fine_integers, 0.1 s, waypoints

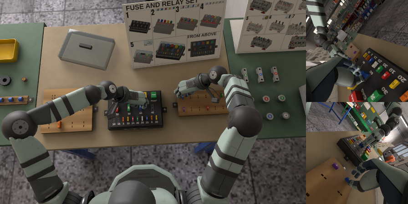R 502 -209 913, -1 8 -100, -1 100 8, 14, tips 12 26 105, 20 53 105, 5 53 105, -8 34 55. L 455 -21 935, 0 -6 -100, -1 100 -6, 4, tips 13 -32 105, 20 -49 105, 6 -49 105, -8 -36 47. Base. Camera 159 -68 1897, 31 -1 -95, -4 -100 -1
50185,-20950,91283,175,-31339,-1192,1405,1249,2601,10469,1976,5277,10534,520,5256,10496,-810,3404,5534,45475,-2126,93520,-230,31395,-928,409,1293,-3184,10474,2023,-4851,10505,588,-4853,10537,-834,-3578,4674,0,0,0

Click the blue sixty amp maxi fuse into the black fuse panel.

50195,-20912,90856,287,-31318,-1041,1397,1282,2747,10377,1973,5197,10533,522,5247,10495,-808,3403,5544,45481,-2086,92905,-238,31399,-918,0,1694,-5635,9323,1724,-3652,10005,388,-3554,9837,-829,-3487,4748,-16,31,3
